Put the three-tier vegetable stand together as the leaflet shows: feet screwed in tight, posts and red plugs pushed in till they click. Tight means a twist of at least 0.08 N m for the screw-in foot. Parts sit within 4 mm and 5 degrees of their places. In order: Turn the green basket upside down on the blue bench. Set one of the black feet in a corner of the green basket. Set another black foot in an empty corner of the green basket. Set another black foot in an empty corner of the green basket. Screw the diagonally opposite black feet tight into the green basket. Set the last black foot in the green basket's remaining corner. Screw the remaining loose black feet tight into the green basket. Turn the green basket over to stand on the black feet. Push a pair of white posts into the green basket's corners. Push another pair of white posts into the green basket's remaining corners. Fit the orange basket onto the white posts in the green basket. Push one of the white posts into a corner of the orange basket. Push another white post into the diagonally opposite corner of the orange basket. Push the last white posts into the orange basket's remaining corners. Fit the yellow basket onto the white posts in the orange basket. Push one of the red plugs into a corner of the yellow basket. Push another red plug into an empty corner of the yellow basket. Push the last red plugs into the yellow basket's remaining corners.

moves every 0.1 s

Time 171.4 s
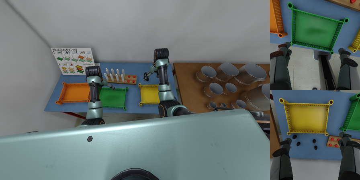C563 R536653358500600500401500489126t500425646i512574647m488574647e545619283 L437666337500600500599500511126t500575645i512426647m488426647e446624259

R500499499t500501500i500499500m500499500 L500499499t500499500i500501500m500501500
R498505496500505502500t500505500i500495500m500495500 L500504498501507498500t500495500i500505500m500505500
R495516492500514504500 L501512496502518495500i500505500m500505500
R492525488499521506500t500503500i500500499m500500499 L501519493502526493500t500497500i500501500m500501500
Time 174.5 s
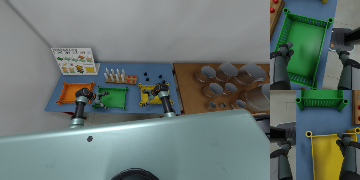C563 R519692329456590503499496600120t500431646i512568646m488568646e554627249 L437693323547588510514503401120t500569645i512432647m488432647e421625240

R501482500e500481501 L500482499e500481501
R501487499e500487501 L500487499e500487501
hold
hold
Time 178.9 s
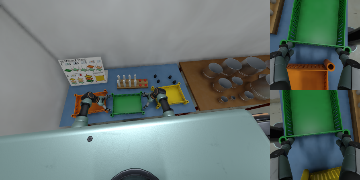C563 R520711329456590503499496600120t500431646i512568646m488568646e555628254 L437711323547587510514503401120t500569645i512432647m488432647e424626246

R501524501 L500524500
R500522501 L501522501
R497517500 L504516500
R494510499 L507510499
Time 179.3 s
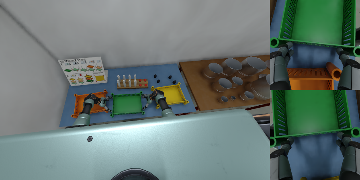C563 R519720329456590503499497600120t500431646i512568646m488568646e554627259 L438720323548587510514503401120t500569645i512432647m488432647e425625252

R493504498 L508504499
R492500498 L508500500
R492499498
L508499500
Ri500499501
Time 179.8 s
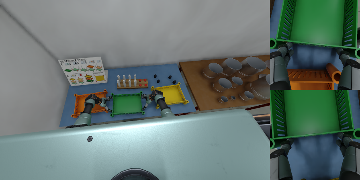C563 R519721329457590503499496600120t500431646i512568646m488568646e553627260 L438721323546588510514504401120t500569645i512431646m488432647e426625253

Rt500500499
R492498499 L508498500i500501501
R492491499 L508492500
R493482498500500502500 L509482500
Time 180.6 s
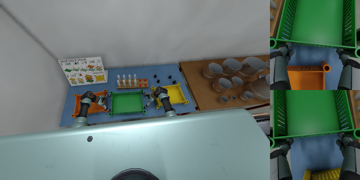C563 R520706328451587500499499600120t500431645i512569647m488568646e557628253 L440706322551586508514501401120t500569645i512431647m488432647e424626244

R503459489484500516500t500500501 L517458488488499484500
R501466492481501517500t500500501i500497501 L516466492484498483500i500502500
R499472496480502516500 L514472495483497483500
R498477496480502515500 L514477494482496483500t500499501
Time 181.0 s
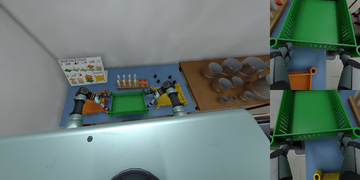C563 R524690324432570478497527596121t500430645i512568647m488568646e567627259 L443690316570571490514473405121t500570645i512432646m488432647e418625246

R497481495480503514500 L514481494482495483500
R497483494480504513500i500498500 L513484493483494484500t500499501i500502501
R496485494480505512500 L513486494482493485500t500498501
R496488494479506512500t500502500 L513488494482493486500
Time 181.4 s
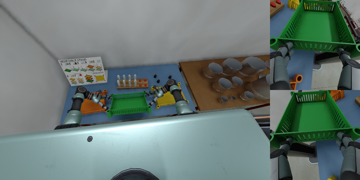C563 R526684322420549464496554584121t500430645i512568646m488568646e572624268 L445683314584550481513446417121t500570645i512432646m488432647e416623253

R495490495479507511500t500502501 L513490495481492486500
R495491495479508509500 L513492495481491487500
R495492495479508508500t500502501 L513493495481490488500
R494493495480508508500t500503501 L513494494482490489500t500497501i500502501
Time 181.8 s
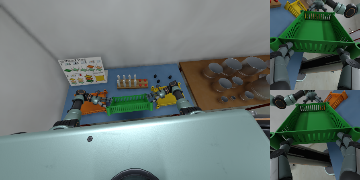C563 R528680320411526462495577564121t500430645i512568646m488568646e573622275 L447680311594528481511423437121t500570645i512432646m488432647e415621258

R494494495480509507500i500498502 L512494495482490489500
R494494494479510505500i500497502 L512495495481489490500t500497501
R494496494480510504500 L512496495481489491500
R493497494479510504500 L512497495480489492500t500497501
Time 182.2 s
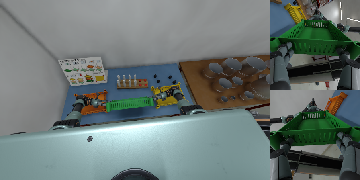C563 R529678319406511469497591542121t500431645i512569646m488568646e574621277 L449678310599512490507409458121t500570646i512431646m488432647e415621258

R493497495479510503500 L511497495480488492500
R493497495480511502500t500502501i500495502 L511497495480488493500i500504502
R493497494480511501500 L511498496480488494500
R493498494481510500500 L511498496481489495500i500505502
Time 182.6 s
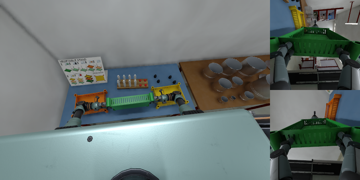C563 R529678319401501484499599512121t500431646i512570646m488568646e576623271 L450677308600501506502401488121t500569646i512430646m488432647e415623251

R494498495481511498500i500494502 L510498496481489497500
R494498497480511497500 L510499497479488498500i500506502
R494498497480511496500 L509499498479488499500
R493499497480512494500i500497500m500499501 L509499498480488500500
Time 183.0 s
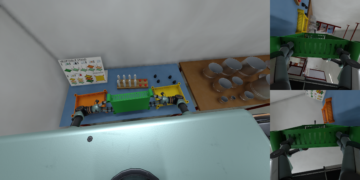C563 R530678319400503499503598483120t500430646i512565648m488570645e579624259 L450678308597502523498402518121t500570645i512434648m488430646e415625238

R493499497481511493500t500503501i500501499 L508499499480488502500i500502500m500502501
R493499498482510493500i500503499m500497502 L508500500480489502500i500498499
R492500499481510492500i500504499m500495502 L508500501479490503500t500496501i500497499m500504502
R492502500480510491500 L508501502478490504500i500496499m500505502
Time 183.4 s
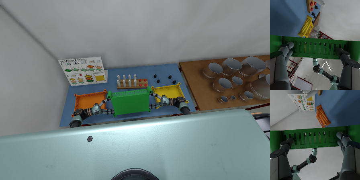C563 R530679319402517514508587451122t500430645i512567647m488572646e583624247 L450679308591516537495413550121t500570645i512434647m488429645e415624225

R492502500481510490500t500504501m500493502 L508501502479490505500m500506502
R491502500482509489500 L508502503479491506500m500507502
R491502501482508489500m500492503 L508503504479493507500m500508502
R490504503481507489500m500491503 L507504506478493507500m500508503
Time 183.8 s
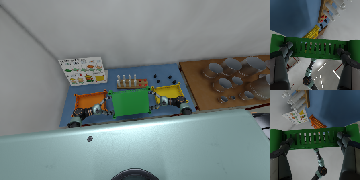C563 R530682320409538519512567427123t500430645i512567647m488572646e585623239 L450682310584537541494433574123t500570645i512432647m488429645e414622218

R489505504481506488500 L507505507479494507500t500495502m500508503
R489506505482505488500t500505501m500490503 L507506508479495508500m500509503
R489508506482505488500m500489503 L507508509479496508500m500510503
R488510507482504488500 L506510510479497508500m500510503
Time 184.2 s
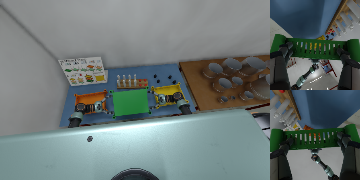C563 R530686323420558513515542410123t500430645i512567647m488572646e582624240 L449686313575558532493458591123t500570645i512432647m488429646e416623219

R487513508482503488500t500505502m500487504 L506513512479497509500m500511503
R487517509482502487500 L505516513479498510500t500494502
R486522511482502486500m500486504 L504522515479499510500m500511503
R485527513483501487500t500507502m500486503 L504528517480500509500m500512503
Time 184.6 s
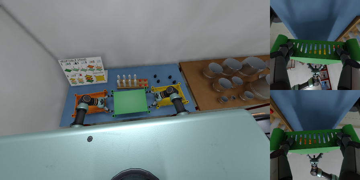C563 R528696327434575499517513402122t500430645i512567647m488570646e572627250 L447696318563576514494487599122t500570645i512432647m488430646e421626233

R484533516486500489500 L502533519483500509500t500493502
R483536516489500491500m500487503 L501535519487501508500m500512503
R484536512493500494500t500506502m500488503 L502536514492501506500
R486534506497500496500 L505534508497501503500t500494501m500511503
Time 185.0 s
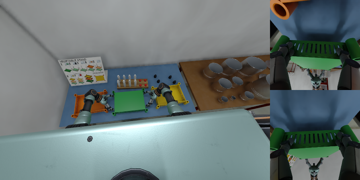C563 R525712333445582487517497402118t500432646i512567647m488566647e562625269 L444712324554584500495503600119t500568646i512432647m488433647e427625253

R489527500 L507528503499500501500
R490521498501500500500m500491502 L509522500500500500500
R491513498t500504501m500492502 L509513500t500497501m500508502
R491506498 L509506500
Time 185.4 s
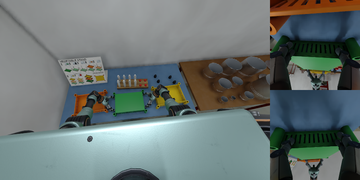C563 R525721334446584488518497402116t500433646i512567647m488565647e559622278 L444721325553585499495504600116t500566646i512432647m488434647e427622264

R491502498t500503501m500493502 L509502500
Rt500502500m500494501 Lt500499500m500507501
Rt500501500 Lt500499500m500506501
Rm500495501 Lt500499500m500505501
Rt500501500m500496501 Lt500500501
R494500498t500499500 L506500500t500501500m500505502
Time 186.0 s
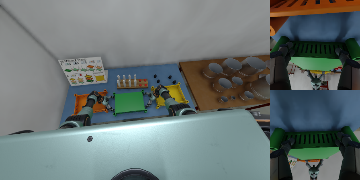C563 R525721334446584488518497402116t500433646i512567647m488565647e559622280 L444721325553585500495503600116t500567646i512432647m488434647e427622265

R499500498m500497501 L501500499m500504502
R502496499 L498496499t500501499
R504490500t500499500m500499501 L496490499t500501500m500502501
R505480500m500502500 L496480499t500502500m500499500
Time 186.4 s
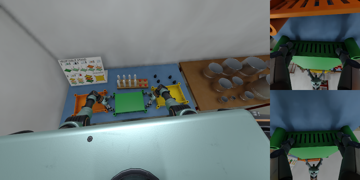C563 R525720334446583488518497402116t500432646i512567647m488563648e560623277 L443720325554584499495504600116t500568646i512432647m488437648e426622263

R506470498t500501500i500499500m500501499 L498471498501500500500t500499500i500501500m500497499
R516470501500500497500t500511500i500491500m500493499 L503466505505503497500t500489500i500509500m500505498
R532477505501500494500t500512500i500489500m500491499 L508463516509506494500t500488500i500511500m500507499
R543482509502500493500t500510499i500490499m500490499 L512462525513508491500t500490500i500510500m500508499
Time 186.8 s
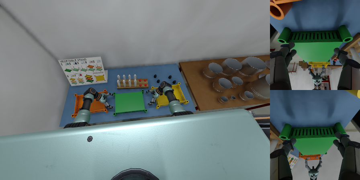C562 R533708336450586489517497402102t500440646i512560647m488558647e565625270 L444706329557582503500496600102t500560646i512440647m488441647e426624256

R549485511502500492500t500506499i500490499m500490499 L514461529516509489500t500494499i500510499m500510499
R551485511502500491500t500504500i500489500m500489500 L514458528518509489500t500496499i500511499m500510499
R550485509502499491500t500505500i500488500m500488500 L513457525518509489500t500495500i500511500m500511500
R550485509502499491500t500507500i500487500m500488500 L512455522519510490500t500494500i500512500m500512500
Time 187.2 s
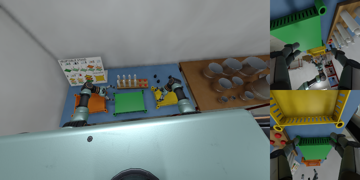C563 R555702340461592491517498402082t500447646i512547647m488545647e576623269 L450688340570570514511471595084t500553645i512452646m488452646e424623257

R550485510502500491500t500508500i500488500m500488500 L512454521520510490500t500492500i500512500m500512500
R549485510502500491500t500508500i500488500m500488500 L512454519520510490500t500492500i500512500m500512500
R550485510502500491500t500508500i500488500m500488500 L511453517520510490500t500492500i500511500m500511500
R550485510502500490500t500508500i500488500m500488500 L510451515520509491500t500492500i500505500m500505500
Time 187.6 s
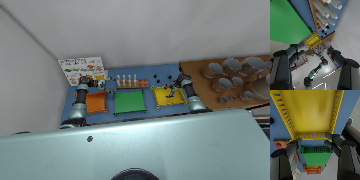C563 R577696345474596494517499402059t500456646i512533647m488531647e586619272 L456667350582554521518442579061t500544646i512466647m488466647e422622260

R551485510502500490500t500511500i500489500m500495500 L510449512521509491500t500490500i500504500m500504500
R549485509502500491500t500512500i500495500m500495500 L509450509522510491500t500499500i500501500m500501500
R549485509502500491500t500512500i500496500m500496500 L508450507522510491500t500491498i500510498m500510498
R549485510503499490500t500506500i500499500m500499500 L508448504522509491500t500495500i500502500m500501500
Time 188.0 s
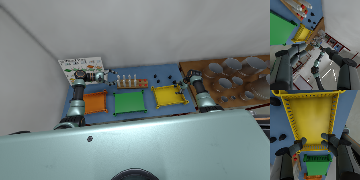C563 R599690350487599497517499401037t500470646i512524647m488524647e595614275 L460645355591535523519418553049t500537645i512470646m488471646e420621263

R547486510502499491500t500509498i500491498m500491498 L507448502523509491500
R539488507502500493500t500505500i500499500m500499500 L506448499524509491500t500498501i500497501
R528491505502500494500t500508498i500495499m500494499 L505448496524509491500
R515494502501500496500t500501501i500503501m500503501 L504450493523509491500
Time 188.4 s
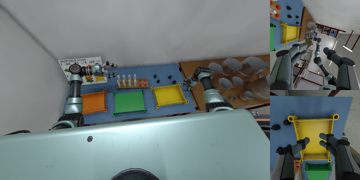C563 R617686354498600500518500402025t500478645i512519646m488520646e600609278 L463622355597516519512403519044t500532646i512471647m488470647e419620265

L503452492522508492500
R500498499 L502459492519506493500
R499499499 L501470493515505494500
L500483495508503496500
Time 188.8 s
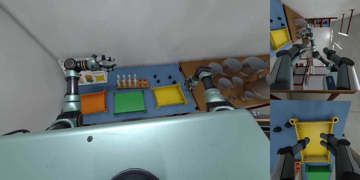C563 R618685354500600500518500402028t500477646i512522647m488522647e600608278 L465604352599502512503401489044t500531646i512471647m488470647e418618267

hold
hold
hold
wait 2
R498499498 L498499498
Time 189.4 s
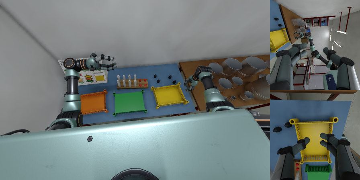C563 R618685354500600500518500402028t500477646i512522647m488522647e600608278 L465603352599500511501401488044t500531646i512471647m488470647e418618267

hold
hold
hold
B500498502
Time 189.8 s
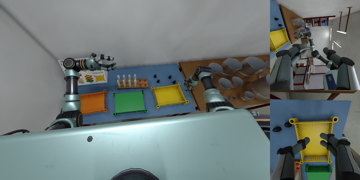C563 R618685354500600500518500402028t500477646i512522647m488522647e600609278 L464603351599500511501401488044t500531646i512471647m488470647e417618267

B502491511
B505478525
B509464539
B512453551
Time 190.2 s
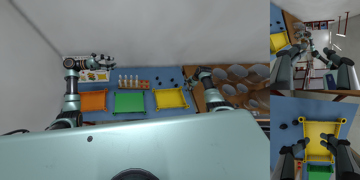C562 R619684355501600500518500402028t500477646i512522647m488522647e603609279 L465603352599499511501401487044t500531646i512471647m488470647e420618269

B515445560
L505499501 B516442563
B515443563
B514447559
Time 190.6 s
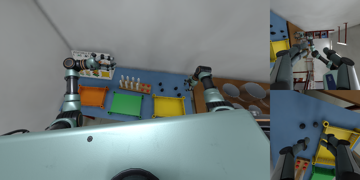C563 R617686354499600500518500402028t500477646i512522647m488522647e598609278 L464603352599500511502401488044t500531646i512471647m488470647e416618268

R496496498 B512455551
B509465540
B505479524
hold
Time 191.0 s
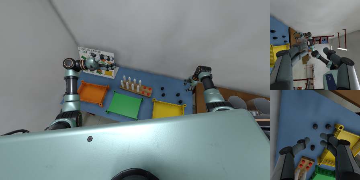C563 R617685353500600500518500402028t500477646i512522647m488522647e598609276 L463603351599500511502401488044t500531646i512471647m488470647e415618266

hold
hold
hold
hold
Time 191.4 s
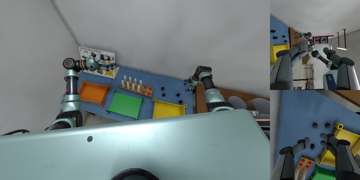C563 R619684354500600500518500402028t500477646i512522647m488522647e601609278 L465603352599500511501401488044t500531646i512471647m488470647e418618268

hold
hold
hold
hold
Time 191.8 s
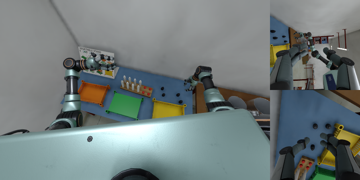C563 R618685354500600500518500402028t500477646i512522647m488522647e600609278 L464603351599500511502401488044t500531646i512471647m488470647e417618267

hold
R499499499
R500504499e499505502 L500504499e501504502
R500511499e499512502 L500511499e501512502
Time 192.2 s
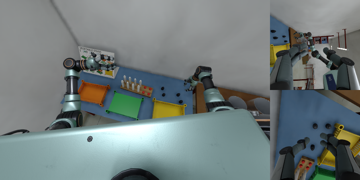C563 R618685354500600500518500402028t500477646i512522647m488522647e600608278 L464603352599500511501401488044t500531646i512471647m488470647e418617268

R499518499e499519502 L500518499e501518501
R499523499e497521503 L499524499e501520501
R499524499e497521503 L499525499e501520501
R499521499e498520502 L499521498e501520501
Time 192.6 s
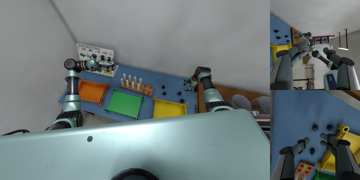C563 R618687354500600500518500402028t500477646i512522647m488522647e599608279 L464605352599500511501401488044t500531646i512471647m488470647e418617267

R500518499e499520502 L500519498e500520501
R500518499e499520502 L500518498e500519502
R500519499e499521501 L500519499e500520502
R499519499e499521501 L499520499e500520502
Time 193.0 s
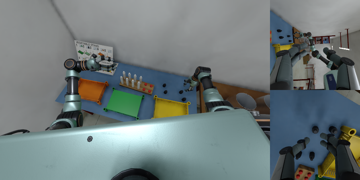C563 R618687354500600500518500402028t500477646i512522647m488522647e599609279 L464604352599500511501401488044t500531646i512471647m488470647e418618267

R499518498e500521501 L499519499e500520502
R499515498e501520500 L499515498e499520502
R500506499e502513500 L499506499e499513502
hold
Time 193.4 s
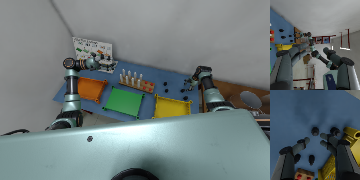C563 R618685354500600500518500402028t500477646i512522647m488522647e600609278 L464603352599500511501401488044t500531646i512471647m488470647e418618267

hold
hold
hold
R500509499
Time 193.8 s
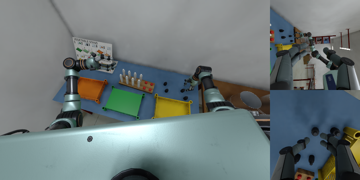C563 R618685354500600500518500402028t500477646i512522647m488522647e600609278 L464603352599500511501401488044t500531646i512471647m488470647e417618268

R500519499
R500519499
R500515499t500504500i500496500m500496500
R499512499t500504499i500498499m500498499
